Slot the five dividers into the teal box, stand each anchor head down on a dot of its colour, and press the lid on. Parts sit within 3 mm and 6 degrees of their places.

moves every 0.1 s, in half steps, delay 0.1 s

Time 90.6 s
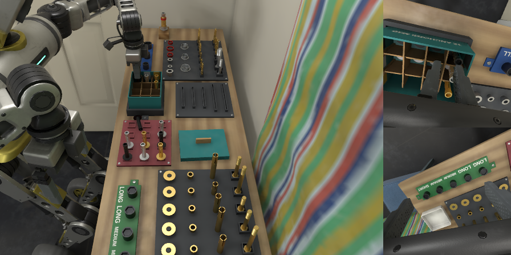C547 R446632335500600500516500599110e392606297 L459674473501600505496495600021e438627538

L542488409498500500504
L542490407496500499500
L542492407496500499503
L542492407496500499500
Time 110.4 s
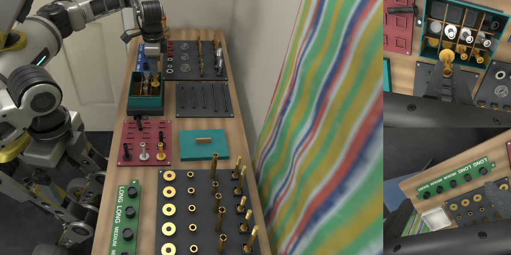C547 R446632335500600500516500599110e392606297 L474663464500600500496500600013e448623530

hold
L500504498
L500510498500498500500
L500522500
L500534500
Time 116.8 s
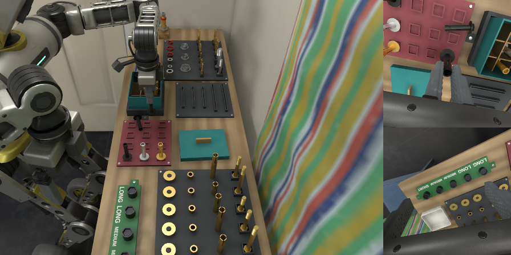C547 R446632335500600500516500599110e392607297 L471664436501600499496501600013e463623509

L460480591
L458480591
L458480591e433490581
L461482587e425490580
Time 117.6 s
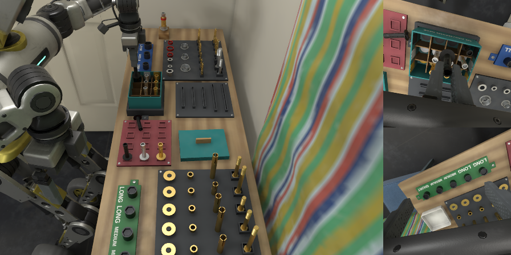C547 R446632335500600500516500599110e392607297 L455659472501600499496501600013e436623540

L502520502
L500508500
hold
hold
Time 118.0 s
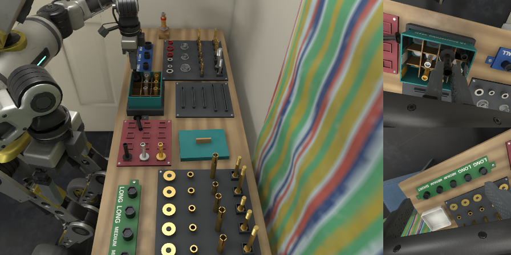C547 R446632335500600500516500599110e392607297 L455663473501600500496500600013e435624540

hold
L500504500
L500510500
L500522500
L500532500
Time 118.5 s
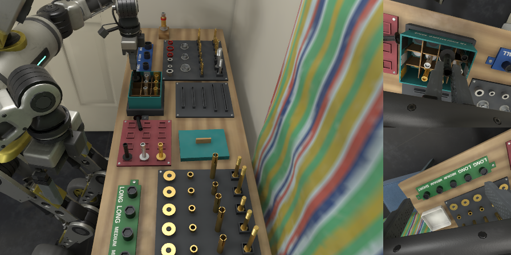C547 R446632335500600500516500599110e392607297 L455664473501600500496500600013e435625541

L500540500
L500544500
L500544500
L500540500
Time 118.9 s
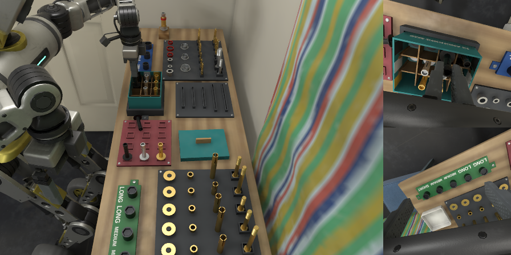C547 R446632335500600500516500599110e392607297 L455674473501600500496500600013e434628541

L500534500
L500530500
L500522500
L500514500500500498510
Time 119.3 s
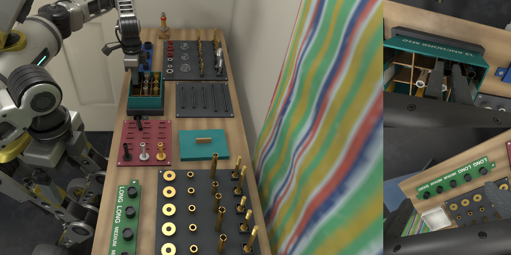C547 R446632335500600500516500599110e392607297 L455681473501600500496500600013e433630542

L500506500500500498505
hold
hold
hold
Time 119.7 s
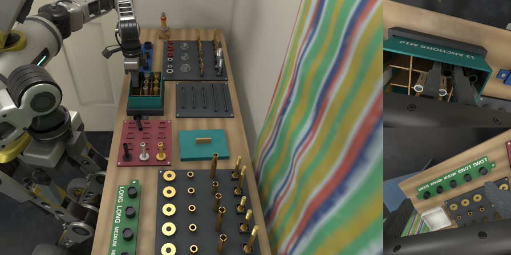C547 R446632335500600500516500599110e392607297 L455682473501600500496500600018e433630542

hold
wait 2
L500478498
L500458490
L500460458
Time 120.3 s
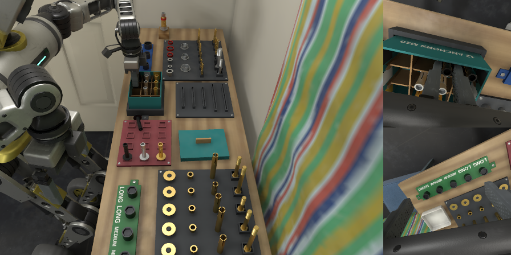C547 R446632335500600500516500599110e392607297 L455679472502600500496500600018e434629541

L503472424500500502504e582492441
L504482406e593492419
L503490399500498500503e589494408
L501494399e578500398
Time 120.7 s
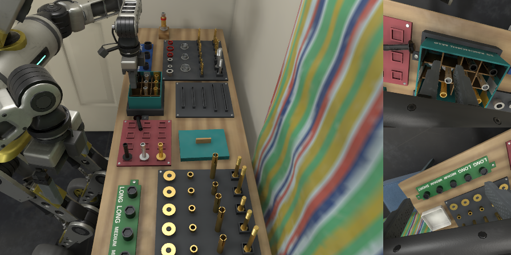C547 R446632335500600500516500599110e392606297 L456673455501600500496500600024e453628524

Re502506500 L501494399500500500500e566500397
L503494399e554496393
L503492399500500500504e544492395
L503492397
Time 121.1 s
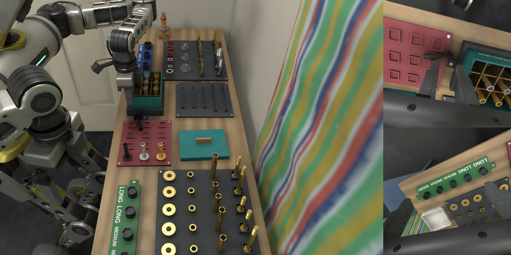C547 R446632335500600500516500599110e392606297 L456672433501600500495500600028e466627500

L501494399
L503492399
L503494401498502500504
L501500409
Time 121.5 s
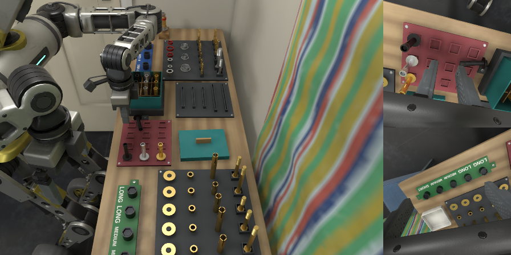C547 R446632335500600500516500599110e392607297 L457670410501600501495499600032e470625478

L503508426
L503520456
L500528484
L500520498
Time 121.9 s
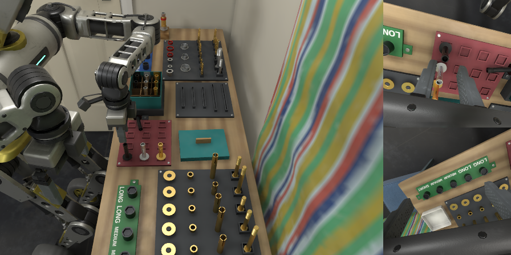C547 R446632335500600500516500599110e392607297 L457673397501600500496500600032e469627467

L500508500
hold
hold
L500516502500500502494
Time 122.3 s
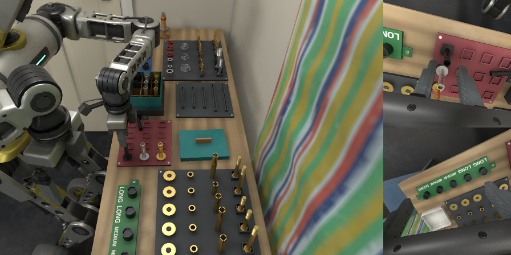C547 R446632335500600500516500599110e392607297 L457675397501600500496500600032e469627468

L500532500
L500536500
L500528500
L500516500
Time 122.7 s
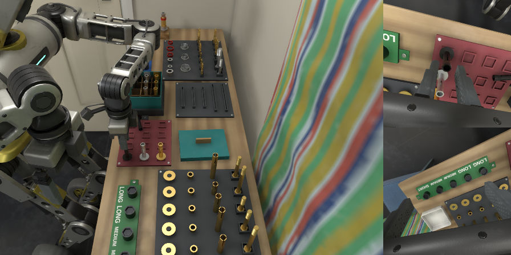C547 R446632335500600500516500599110e392607297 L457681397500600500496500600026e469631468

hold
hold
L500500500500500500482
hold
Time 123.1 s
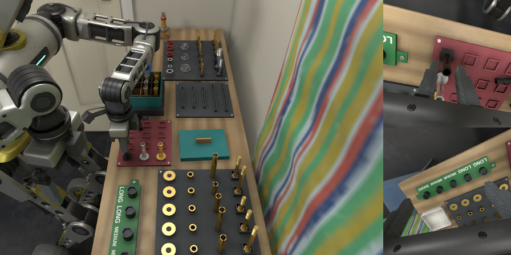C547 R446632335500600500516500599110e392607297 L457682397500600500496500600025e469631468

hold
hold
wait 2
L500476502
L499454508
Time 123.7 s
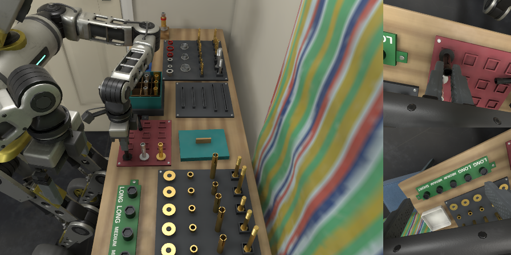C547 R446632335500600500516500599110e392607297 L457681397500600500496500600013e469630468

L498448538
L500452571
L500460593
L497468603
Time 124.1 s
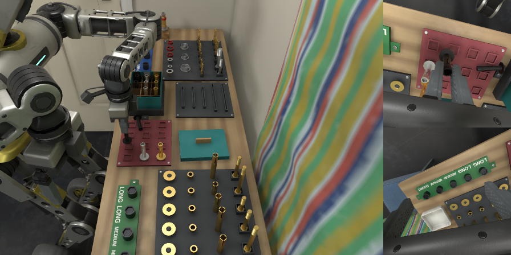C547 R446632335500600500516500599110e392607297 L457670411500600499496501600013e470625481

L496472605
L496474605
L498474607
L498472605
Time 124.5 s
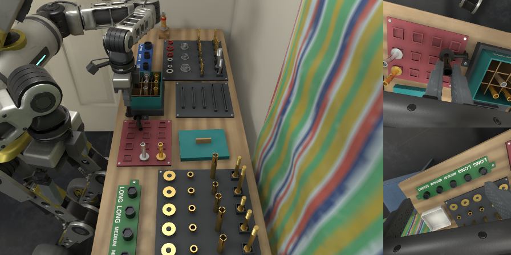C547 R446632335500600500516500599110e392607297 L456664434500600499496501600013e465624504

L496472605
L496474605
L497480599
L497490585
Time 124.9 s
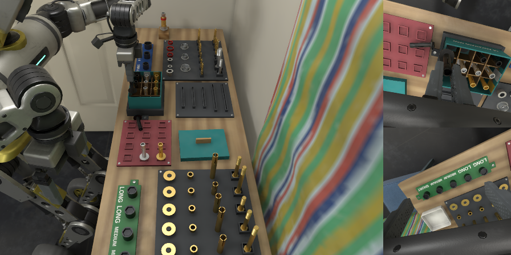C547 R446632335500600500516500599110e392607297 L456659456500600499496501600013e452623526

L498510552
L501526520
L501522504
hold
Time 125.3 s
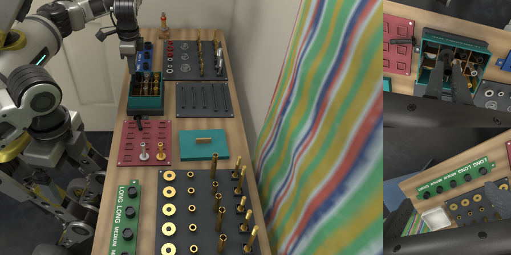C547 R446632335500600500516500599110e392607297 L455662463500600500496500600013e446625532

hold
hold
L502506500
L502514502500498498500
L500524502
